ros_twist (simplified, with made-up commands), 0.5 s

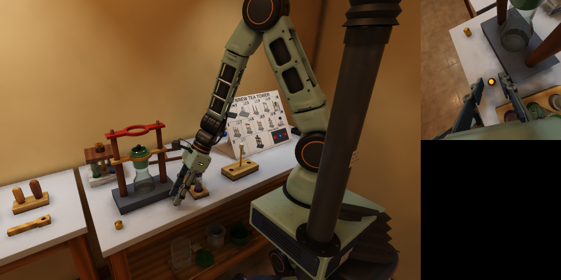R 356 264 780, 11 48 -87, 98 -22 0, 42. Base. Camera -260 537 1278, 76 -51 -40, -56 -83 -1

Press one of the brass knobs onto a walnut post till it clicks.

twist: {linear: {x: 0.001, y: 0.006, z: -0.018}, angular: {x: 0.00, y: 0.00, z: 0.00}}
gripper: {position: 0.042}
cmd_vel: {linear: {x: 0.000, y: 0.000}, angular: {z: 0.000}}
